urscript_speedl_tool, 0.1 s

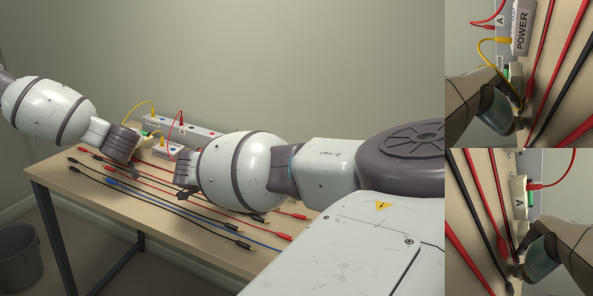R 165 465 551, 77 60 -21, 36 -13 92, 10, tips 20 38 153, 23 81 155, 9 54 93. L -322 468 777, -68 61 41, -42 14 -90, 8, tips 17 -38 152, 23 -79 154, 8 -54 93. Base. Camera 483, 5 48 88, 99 -11 0

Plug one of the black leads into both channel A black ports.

speedl(in_tool([0.014, -0.004, -0.001, 0.00, 0.00, 0.00]), a=5) # right
rq_move(236) # right
set_thumb([0.000, 0.000, 0.000]) # right
set_index([0.000, 0.000, 0.000]) # right
set_middle([0.000, 0.000, 0.000]) # right
speedl(in_tool([0.000, 0.000, 0.000, 0.00, 0.00, 0.00]), a=5) # left
rq_move(234) # left
set_thumb([0.010, -0.003, 0.003]) # left
set_index([0.007, 0.004, 0.011]) # left
set_middle([0.000, 0.000, 0.000]) # left
set_base([0.000, 0.000, 0.00])
